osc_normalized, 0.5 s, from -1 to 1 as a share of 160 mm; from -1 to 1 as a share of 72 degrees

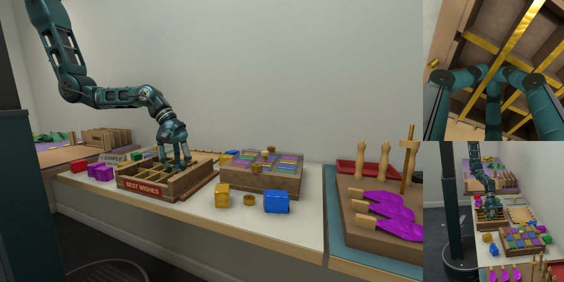R 157 -410 46, 1 -4 -100, 5 100 -4, 2, tips 0 -15 153, 5 3 151, -6 3 149. Base. Camera -318 -777 261, 87 44 -21, 44 -90 -4

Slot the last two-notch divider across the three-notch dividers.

[-0.001, 0.000, -0.010, 0.000, 0.000, 0.000, 0.90, 0.000, -0.149, 0.069, 0.153, 0.088, 0.109, -0.131, 0.074, 0.087, 0.000, 0.000, 0.000]
